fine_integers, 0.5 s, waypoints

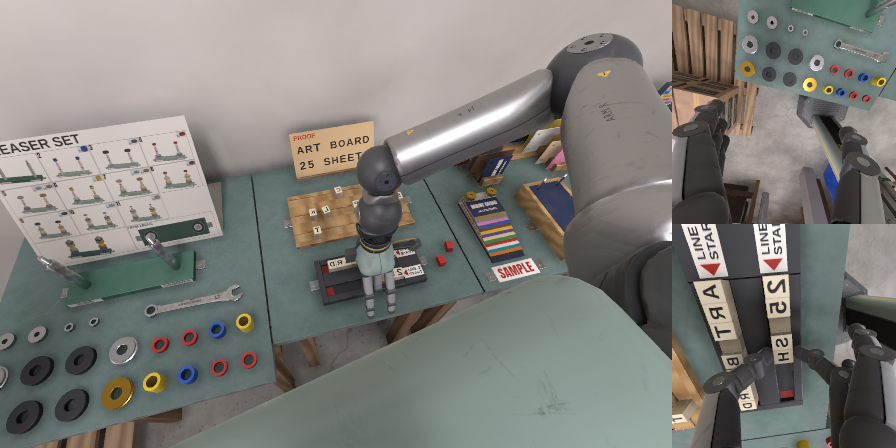R 353 -212 859, -8 1 -100, -98 16 8, 20, tips 0 -20 144, 23 78 145, 0 17 146, -23 78 145. L 347 444 1177, 0 0 -100, 0 -100 0, 126, tips 0 76 145, 23 -74 147, 0 -74 147, -23 -74 147. Base. Head -23 56. Camera 119 -27 1510, 51 -22 -83, -39 -92 0
35327,-21168,85924,19940,-23540,-896,1979,0,-2023,14447,2303,7828,14527,0,1726,14626,-2303,7777,14535,34720,44410,117654,31392,-31,-48,12610,0,7573,14486,2303,-7409,14653,0,-7409,14653,-2303,-7409,14652,0,0,0,-4025,9777

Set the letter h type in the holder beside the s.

35419,-21197,87395,19925,-23532,-909,4368,0,-3279,14453,2303,9280,13705,0,2948,14628,-2303,9379,13563,34724,44395,117663,31396,-39,-32,12610,0,7573,14486,2303,-7409,14653,0,-7410,14653,-2303,-7410,14652,-6,-12,0,-3997,9769
